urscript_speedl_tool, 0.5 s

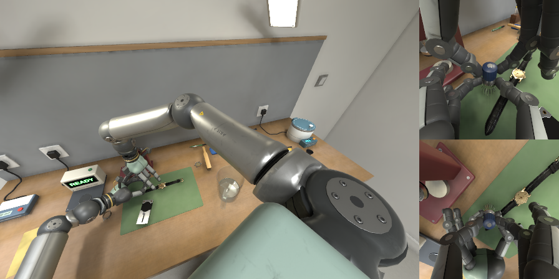R -326 597 391, -1 100 0, 92 1 -39, 18, tips 0 -18 144, 23 78 145, 0 17 145, -23 84 143. L -331 630 385, 50 40 77, 82 6 -57, 20, tips 0 19 145, 23 -78 145, 0 -18 146, -23 -78 145. Base. Head -39 41. Camera 666, 0 66 75, 100 0 0

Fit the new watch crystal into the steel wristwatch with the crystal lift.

speedl(in_tool([0.000, -0.001, -0.001, 0.01, -0.01, 0.23]), a=5) # right
rq_move(251) # right
set_thumb([0.000, 0.011, -0.008]) # right
set_index([0.000, 0.000, 0.000]) # right
set_middle([0.000, -0.016, -0.012]) # right
set_ring([0.000, 0.000, 0.000]) # right
speedl(in_tool([0.000, 0.000, -0.001, 0.00, 0.00, 0.00]), a=5) # left
rq_move(245) # left
set_thumb([0.000, 0.000, 0.000]) # left
set_index([0.000, 0.000, 0.000]) # left
set_middle([0.000, 0.000, 0.000]) # left
set_ring([0.000, 0.000, 0.000]) # left
set_base([0.000, 0.000, 0.000])
set_head([0.00, 0.00])
